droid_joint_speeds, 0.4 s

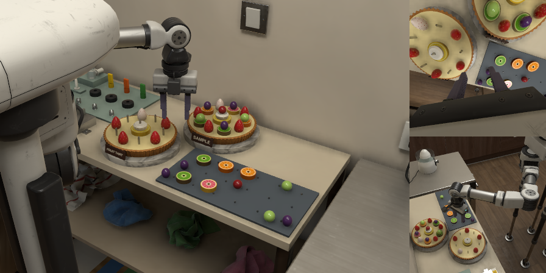R joints -61 98 89 99 82 90 112, 749 97 140, 0 0 -100, 49 -87 0, 49. Torso joints 680. Base. Camera -147 -550 729, 73 45 -51, 54 -84 3

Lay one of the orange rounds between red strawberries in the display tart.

[0.46, -0.04, 0.09, -0.04, 0.05, -0.08, -0.40, 0.55, 0.000, 0.000, 0.000, 0.000]
